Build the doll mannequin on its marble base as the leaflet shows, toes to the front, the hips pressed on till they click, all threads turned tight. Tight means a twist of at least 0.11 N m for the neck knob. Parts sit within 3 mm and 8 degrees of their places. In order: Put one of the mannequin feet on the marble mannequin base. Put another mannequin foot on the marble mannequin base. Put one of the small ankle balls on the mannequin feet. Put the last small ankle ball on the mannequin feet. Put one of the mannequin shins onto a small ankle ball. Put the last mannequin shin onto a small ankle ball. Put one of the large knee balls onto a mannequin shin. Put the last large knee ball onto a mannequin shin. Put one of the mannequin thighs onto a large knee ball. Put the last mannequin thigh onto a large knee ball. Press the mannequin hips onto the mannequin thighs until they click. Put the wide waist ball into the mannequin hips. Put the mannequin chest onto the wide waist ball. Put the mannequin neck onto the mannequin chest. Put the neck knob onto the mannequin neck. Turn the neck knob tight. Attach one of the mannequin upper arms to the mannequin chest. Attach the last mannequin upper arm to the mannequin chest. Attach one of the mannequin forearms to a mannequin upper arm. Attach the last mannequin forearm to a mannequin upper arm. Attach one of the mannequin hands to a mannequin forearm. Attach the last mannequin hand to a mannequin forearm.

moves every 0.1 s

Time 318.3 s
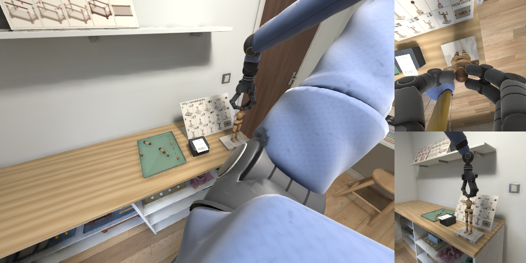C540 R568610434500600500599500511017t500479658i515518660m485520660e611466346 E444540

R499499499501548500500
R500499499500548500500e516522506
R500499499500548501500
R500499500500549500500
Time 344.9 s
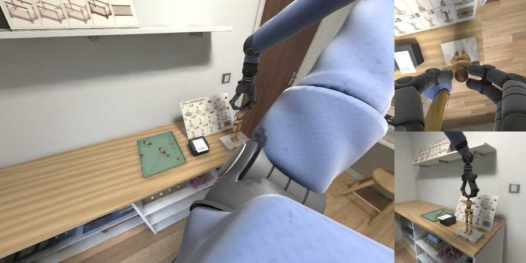C540 R568610434501600500596499527024t500476659i515522660m485522660e606463346 E444540

R500498498500456501500
R500498498500475501500
hold
hold
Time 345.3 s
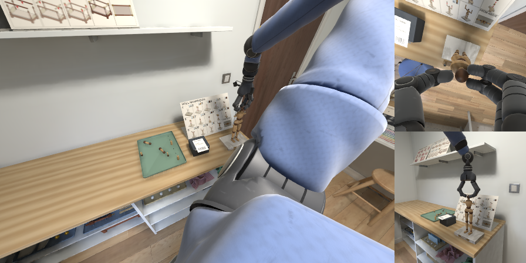C540 R568610434500600500577500564024t500476659i515522660m485522660e602459346 E444540

R501498499501500500500
hold
hold
hold
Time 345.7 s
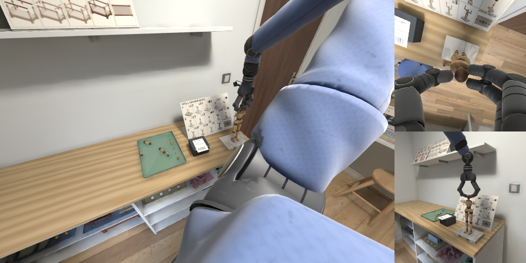C540 R568610434500600500577500564024t500476659i515522660m485522660e602459346 E444540

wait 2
Rt500505500i500496500m500495500
Ri500495500
Rt500505500m500495500
Rt500500499i500501500m500499499
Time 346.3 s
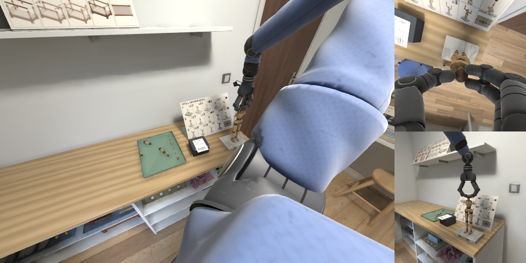C540 R568610434500600500577500564017t500479659i515518660m485520661e602459346 E444540

R500498498500503500500i500501499
R500499499500521500500
R500499499500539500500t500502499i500498500m500497499
R500499499500547501500
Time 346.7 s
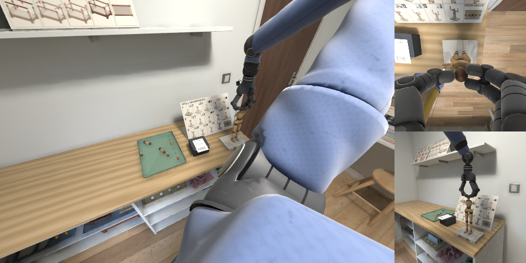C540 R569610434500600500596500528017t500479658i515518659m485519660e606461346 E444540

R500498500500549501500
R499499499500549500500
R499499499500548500500
R499499499500548500500e517521506
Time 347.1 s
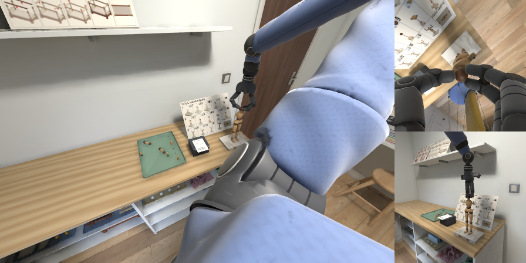C540 R569610434500600500589500455016t500479658i515518660m485519661e613468346 E444540

R500499499500548500500
R500500499500548500500i500499499
R499500499500548500500
R499499499500549500500
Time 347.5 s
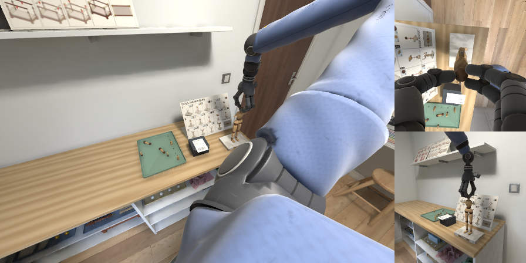C540 R569610435500600500535500406016t500480658i515518660m485519660e620476346 E444540

R500499499500549500500t500501500
R500499499500548500500
R500499499500548500500
R500500499500548500500
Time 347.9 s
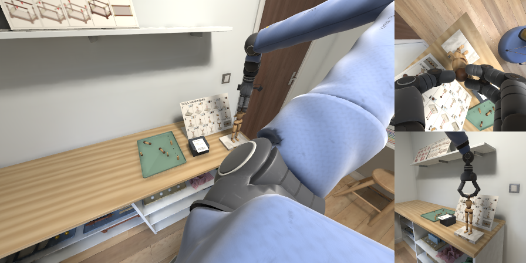C540 R569610434500600500462500407016t500480658i515518660m485519660e625482347 E444540

R499500499500549500500
R499499499500549500500
R500499499500548500500
R500500499500548500500
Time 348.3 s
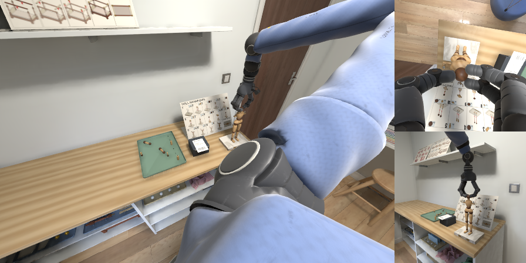C540 R569610434500600501413500450016t500480658i515518660m485519660e629489347 E444540

R500500499500548500500
R500499499500547500500e507518506
R499499499500547500500
R499500499500546500500
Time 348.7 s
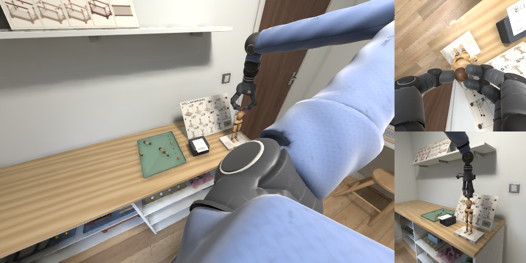C540 R569610434500600500402500520016t500479658i515518659m485519660e632495348 E444540

R500500499500546500500
R499499498500547501500
R499499498500547500500
R499499498500546500500
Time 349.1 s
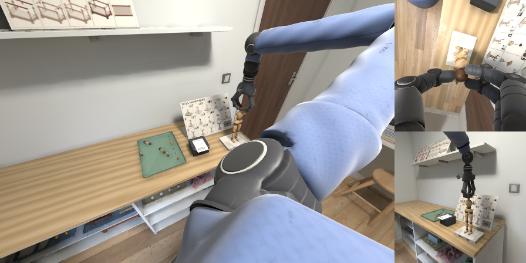C540 R569610434500600500447500585016t500479658i515517659m485520661e635500349 E444540

R499499499500546500500
R500499499500547501500
R500500499500547500500e504515505
R499499499500546500500
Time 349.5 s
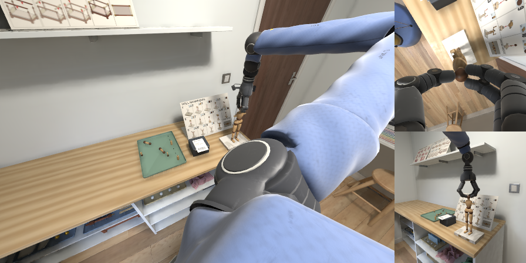C540 R569610434500600500516500599017t500479658i515518659m485519660e636505350 E444540

R499499499500532500500
hold
R500499498500502500500
hold
Rt500501500
Rm500499500
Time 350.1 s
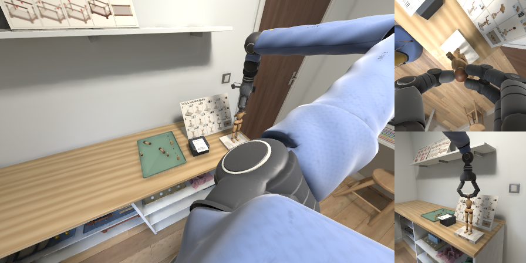C540 R569610434500600500535500594016t500479658i515518659m485519660e637506350 E444540

Rt500499500i500501500m500501500
Rt500498500i500502500m500502500
Rt500497500i500503500m500503500
hold
hold
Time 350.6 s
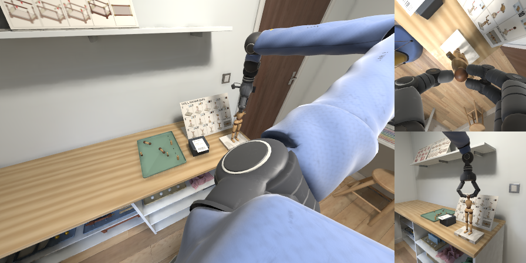C540 R569610434500600500535500594023t500476658i515521659m485522661e637506350 E444540

Ri500501500m500501500
Ri500501500
R499498499500486500500
R500498498500466500500
R501499498500456500500
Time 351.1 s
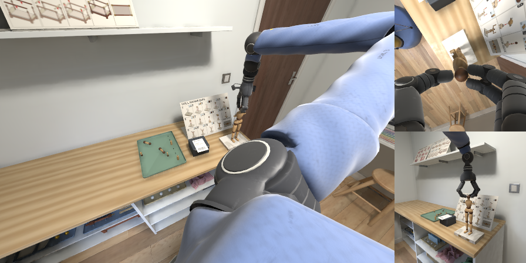C540 R569610433500600500502500600023t500476658i515522660m485522661e636505350 E444540

R500499499500454500500
R500498499500454500500
R501498499500454500500e496494501
R501498499500453500500
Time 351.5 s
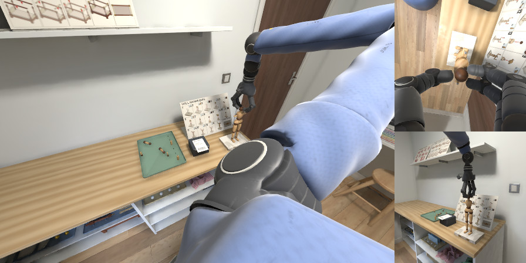C540 R569610434500600500436500577023t500476658i515522660m485522661e635500349 E444540

R500499500500453500500
R500499500500454500500
R500498500500454500500
R500498500501453500500
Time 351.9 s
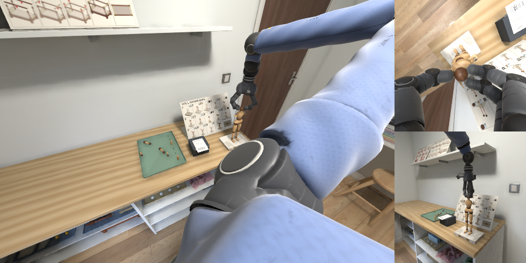C540 R569610434500600500401500515023t500476658i515522660m485522661e632495348 E444540

R500498499501454500500
R500499499500458500500e495494503
R500499499500475500500
hold
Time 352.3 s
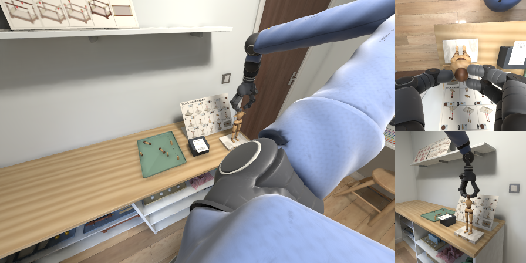C540 R569610434500600500406500467023t500476658i515522660m485522661e630491348 E444540

hold
R499498499
Rt500505500i500496500m500494499
R499498498
R499498498i500496501
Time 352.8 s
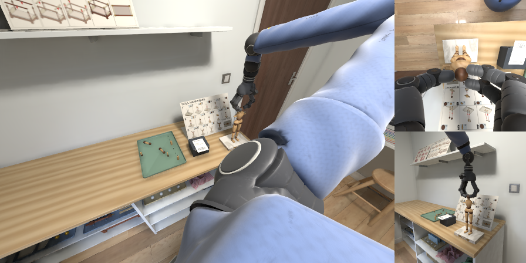C540 R569610434500600500406500467017t500479658i515519660m485519660e630491348 E444540

R499498498t500500499i500501500m500500499
Rt500503497i500498498m500498498
Rt500506496i500496497m500496497
Rt500507497m500495498
R499498498500501500500i500495498m500494498
R499498498500508500500t500505499i500497499m500496499
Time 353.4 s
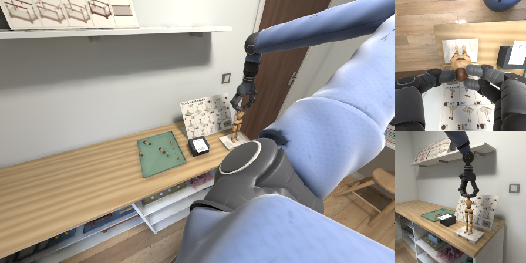C540 R569610434500600500405500469016t500479658i515518659m485518660e630491348 E444540

R499498498500516500500t500505498i500496498m500495498
R500499498500519500500t500506498e496496502
R499499498500519500500t500507497i500495498m500493497e492489502
R499499498500518500500
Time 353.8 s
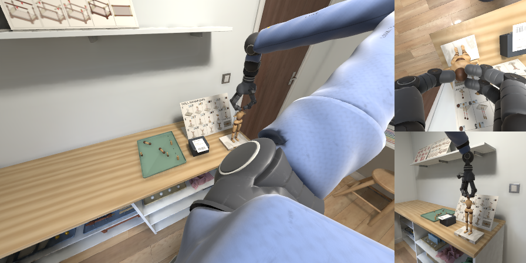C540 R569610434500600500400500496016t500480658i515517659m485519661e629489347 E444540

R499499498500518500500m500491496
R500499498500519500500
R499499498500519500500
R499499497501518500500
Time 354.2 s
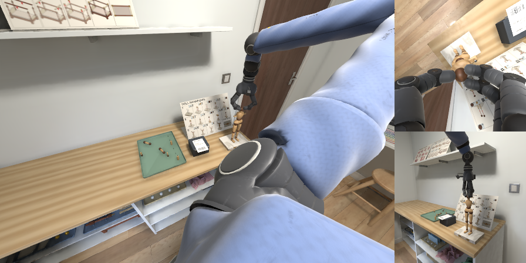C540 R569610434500600500403500524015t500480658i515517659m485519661e630490347 E444540

R499499497501516500500
R499499497500510500500
hold
R499500498
hold
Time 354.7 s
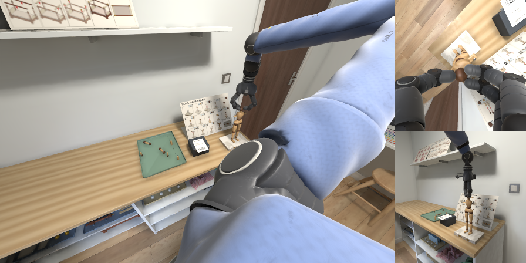C540 R569610433500600500406500535015t500480658i515516659m485519661e631492347 E444540

R499500498500502500500
R499500498500507500500
R499500498500511500500
R500500498500513500500e499503503
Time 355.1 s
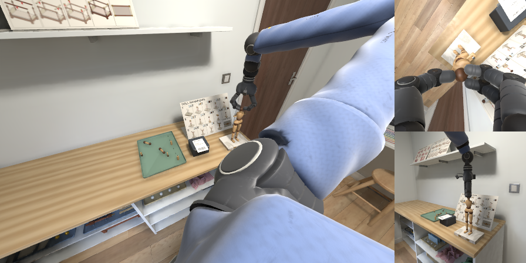C540 R569610433500600500410500544015t500480658i515516659m485519661e631492348 E444540

R500500498500512500500e496496502
R499499498500508500500
hold
R500500499
hold
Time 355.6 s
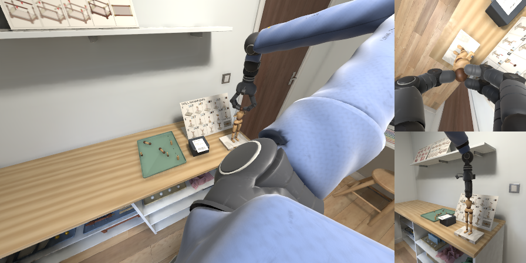C540 R569610433500600500416500554015t500480658i515516659m485520661e630490347 E444540

Rt500505498i500498499m500493496
R499499499t500501500i500499500m500498499
Rt500499500i500501500m500501500
Rt500497500i500503500m500503500
Rt500496500i500504500m500504500
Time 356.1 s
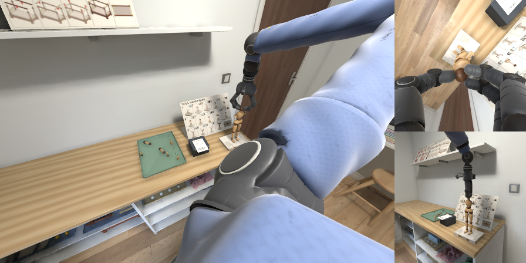C540 R569610433500600500416500554017t500479658i515517659m485520661e630490348 E444540

Rt500495500i500506500m500505500
Rt500496500i500506500m500504499
Rt500497501i500505501
hold
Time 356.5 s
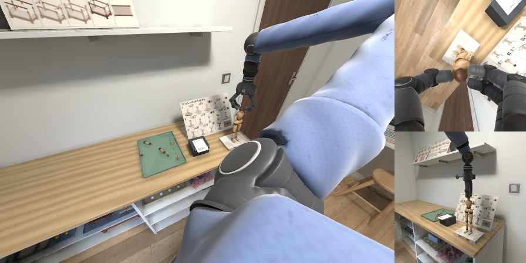C540 R569610433500600500416500554028t500474658i515524659m485525660e630491347 E444540

R499495499
R499486499i500501500
R495479498e494489499
R480484495500497500500e483480504
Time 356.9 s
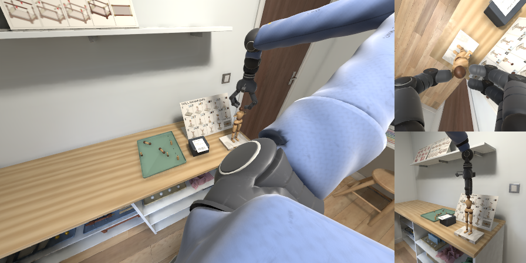C540 R568605433500600500416500554030t500473659i515525660m485526660e629488346 E444540

R463496492500494500500e479485514
R452511490500491500500
R447521490500488500500
R445527490499486501500
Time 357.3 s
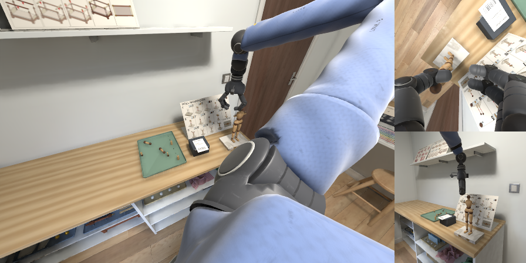C540 R549609430501600500409501542030t500473659i515525660m485526660e621486356 E444540

R445527489500485501500t500504500i500496500m500496500
R445526488500484501500t500503499i500498499m500498499
R445525487500482500500t500503500i500497500m500496500
R445525488500481500500t500502499i500499500m500499500
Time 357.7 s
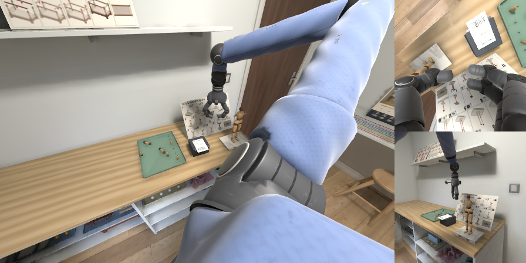C540 R524621425501600500402501518025t500476658i515523660m485523660e612497373 E444540

R447525488500482501500t500504498i500497499m500497499
R456522490500485501500t500500499i500499500m500499500
R465517492501487501500t500502499i500497499m500497499
R468514492501488501500t500499502i500500501m500500501
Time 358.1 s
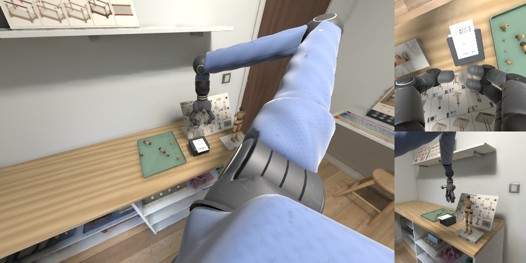C540 R505631421501600500400501494021t500478657i515521659m485521659e603513388 E444540

R473511493500490501500i500501501
R480509495500493500500t500499501
R484506496500495500500e492528513
R486505496500495500500e494527511
